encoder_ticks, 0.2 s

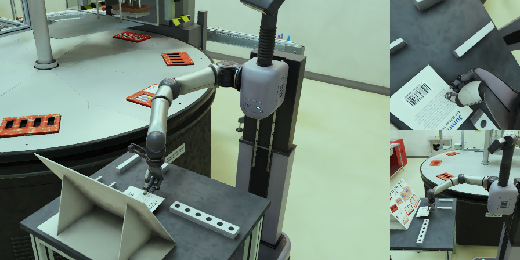R joints 88 31 73 63 94 70 32, 623 -175 909, 66 0 -75, -75 -1 -66, 2, tips 13 30 104, 20 45 106, 5 44 105, -8 35 49. Torso joints 827. Base. Camera 1545 567 1791, -76 -45 -47, -52 85 3
3054,2402,2881,2763,3121,2850,2408,2,13,30,104,20,45,106,5,44,105,-8,35,49,827,0,0,2048

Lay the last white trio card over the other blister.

3092,2470,2865,2900,3047,2785,2498,0,14,36,102,19,41,104,5,41,103,-8,34,50,827,0,0,2048
